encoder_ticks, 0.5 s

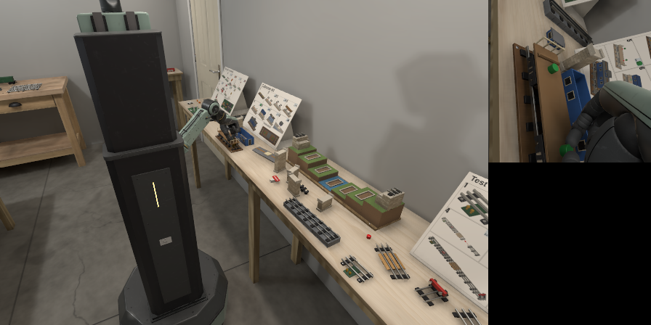R joints 73 5 122 3 -84 -34, 235 -483 47, -23 -26 -94, 71 -70 2, 0, tips 20 40 126, 25 66 131, 8 53 81, -14 50 72. Torso joints 634. Base. Camera -1053 45 692, 79 -36 -50, -42 -91 -1
2877,2100,3431,2078,1095,1660,0,20,40,126,25,66,131,8,53,81,-14,50,72,634,0,0,2048

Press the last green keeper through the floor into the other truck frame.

2877,2107,3429,2076,1082,1657,1,20,39,126,25,66,132,8,53,81,-14,50,71,633,0,0,2048
